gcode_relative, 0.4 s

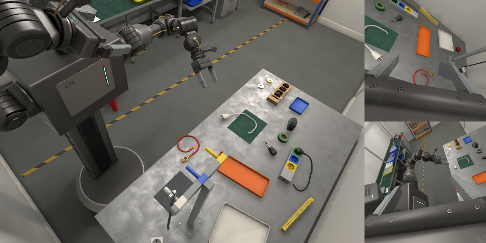R 322 3 775, -15 86 -49, 96 1 -28, 110. L 393 463 339, 78 -22 -59, 1 -93 36, 110. Base. Camera 741 -274 1087, -32 50 -80, 77 63 8

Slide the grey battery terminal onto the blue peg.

T1 G91 G1 X-0.4 Y-0.7 Z0.3
T2 G91 G1 X1.3 Y-1.2 Z-0.5
M100 (base) 6.1 0.1 2.3
